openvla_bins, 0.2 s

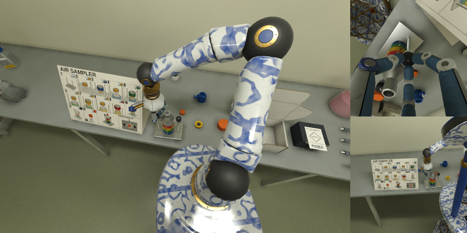R -87 -10 720, 0 50 87, 0 -87 50, 16, tips 0 -16 146, 13 8 146, -14 8 146. Base. Head -6 60. Camera 782, 0 -50 -87

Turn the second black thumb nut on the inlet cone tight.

128 125 124 128 143 154 30 128 128 128 128 128 128 128 128 128 128 128 128 128 128
